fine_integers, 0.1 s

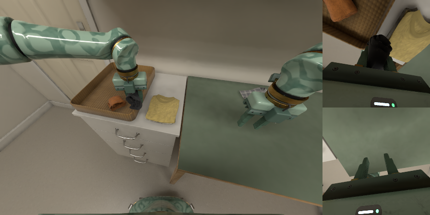R 387 -302 934, -1 0 -100, -21 -98 0, 42. L 515 109 920, -1 -1 -100, 6 -100 1, 35. Base. Head 0 50. Camera 194 0 1253, 64 0 -77, 0 -100 0
38734,-30178,93376,-31210,3244,93,4177,51510,10898,91978,31313,952,-131,3525,0,0,0,4,8743

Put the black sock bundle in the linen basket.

38733,-30182,93376,-31206,3242,93,4177,51507,10881,91987,31314,955,-130,3511,160,768,15,6,8741
